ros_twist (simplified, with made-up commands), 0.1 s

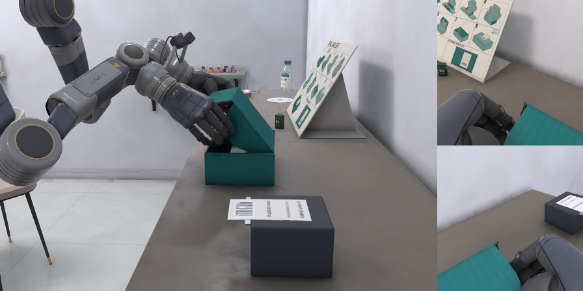R 529 39 117, 52 45 -73, 66 -75 1, 5, tips 15 37 125, 21 63 127, 4 51 124, -13 58 121, -27 50 109. L 520 222 120, 57 -39 -72, -58 -81 -2, 4, tips 16 -39 124, 21 -63 127, 3 -53 126, -13 -59 121, -28 -50 109. Base. Camera 691 -909 342, -17 95 -26, 98 18 -1

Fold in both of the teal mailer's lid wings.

right_twist: {linear: {x: -0.011, y: -0.005, z: -0.026}, angular: {x: -0.09, y: 0.11, z: 0.08}}
right_gripper: {position: 0.000}
right_thumb: {thumb_x: -0.006, thumb_y: -0.009, thumb_z: 0.003}
right_index: {index_x: 0.000, index_y: 0.000, index_z: 0.000}
right_middle: {middle_x: 0.000, middle_y: -0.011, middle_z: 0.001}
right_ring: {ring_x: 0.000, ring_y: -0.012, ring_z: 0.000}
right_little: {little_x: 0.000, little_y: 0.000, little_z: 0.000}
left_twist: {linear: {x: -0.014, y: 0.000, z: -0.029}, angular: {x: 0.07, y: 0.11, z: -0.07}}
left_gripper: {position: 0.000}
left_thumb: {thumb_x: -0.007, thumb_y: 0.013, thumb_z: 0.004}
left_index: {index_x: 0.005, index_y: 0.016, index_z: -0.001}
left_middle: {middle_x: 0.003, middle_y: -0.013, middle_z: 0.009}
left_ring: {ring_x: 0.000, ring_y: 0.000, ring_z: 0.000}
left_little: {little_x: 0.000, little_y: 0.000, little_z: 0.000}
cmd_vel: {linear: {x: 0.000, y: 0.000}, angular: {z: 0.00}}
